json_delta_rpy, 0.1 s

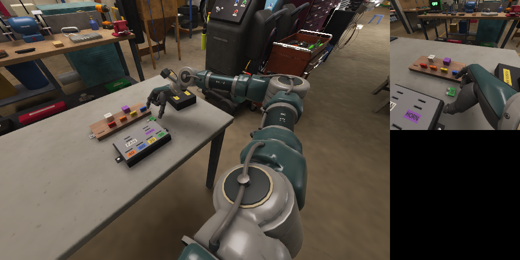R 537 -379 57, 11 60 -79, 98 -18 0, 55, tips 15 -3 124, 15 90 125, 6 44 74, -10 40 66, -21 39 59. Base. Camera 98 -71 460, 39 -56 -72, -82 -57 0

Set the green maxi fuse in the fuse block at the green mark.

{"arm": {"position": {"x": 0.9, "y": 0.4, "z": -0.7}, "rotation": {"roll": 0.5, "pitch": 0.3, "yaw": -0.5}, "grip": 0.41, "thumb": {"thumb_x": 0.1, "thumb_y": 3.4, "thumb_z": 0.2}, "index": {"index_x": 0.0, "index_y": -4.1, "index_z": 0.1}}}
